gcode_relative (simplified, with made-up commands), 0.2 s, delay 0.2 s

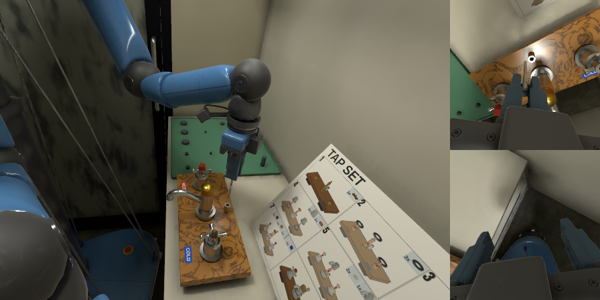R 344 -463 132, 18 -16 -97, -68 -73 0, 94. L 504 -92 171, 0 1 -100, -47 -88 -1, 12. Base. Camera 433 -507 511, 8 83 -56, 99 -2 11

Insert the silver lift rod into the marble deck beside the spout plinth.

T2 G91 G1 X-0.7 Y-0.4 Z0.0 A0.0 B0.0 C0.0 S7.1
